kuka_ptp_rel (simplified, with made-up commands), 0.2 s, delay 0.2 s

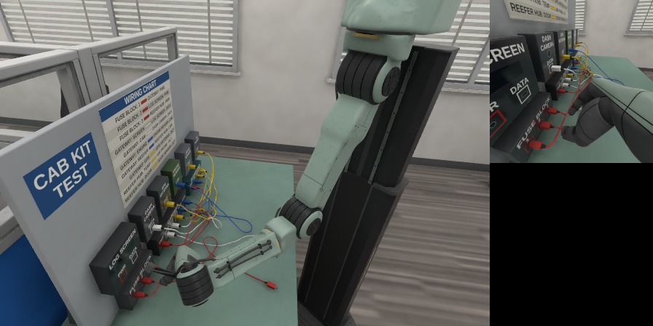R joints 4 17 77 -49 -102 144, 567 -223 98, 34 -45 -82, -80 -60 0, 15, tips 19 32 148, 20 80 150, 8 52 90, -13 49 79. Torso joints 772. Base. Camera 741 291 816, -58 -62 -53, -75 66 4

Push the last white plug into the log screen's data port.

PTP_REL {A1 -1.01, A2 -7.42, A3 8.89, A4 -0.78, A5 0.68, A6 -2.41}
GRIP(16.3)
SET_index({index_x 0.2, index_y 1.4, index_z 0.1})
